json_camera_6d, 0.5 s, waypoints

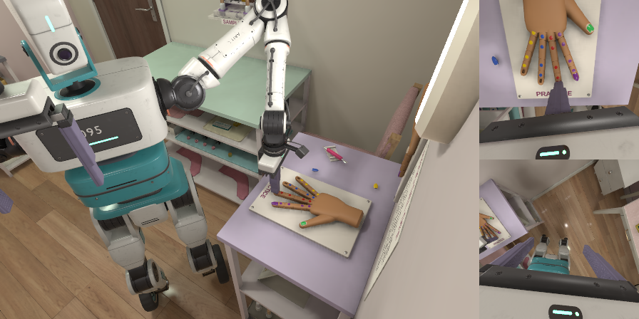R -296 47 447, 9 72 69, -94 29 -18, 128. L 114 93 908, 10 73 68, -45 64 -62, 0. Base. Camera 739, -9 -72 -69
{"right": {"position": [-0.296, 0.047, 0.447], "rotation": [0.324, 0.631, -0.705, -0.942, 0.286, -0.178], "gripper": 0.128}, "left": {"position": [0.114, 0.093, 0.908], "rotation": [0.887, 0.247, -0.391, -0.452, 0.642, -0.619], "gripper": 0.000}, "base": [0.000, 0.000, 0.000]}

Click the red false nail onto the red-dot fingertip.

{"right": {"position": [-0.293, 0.048, 0.447], "rotation": [0.324, 0.633, -0.703, -0.942, 0.283, -0.180], "gripper": 0.128}, "left": {"position": [0.114, 0.094, 0.910], "rotation": [0.882, 0.263, -0.391, -0.462, 0.641, -0.612], "gripper": 0.000}, "base": [0.000, 0.000, -0.001]}
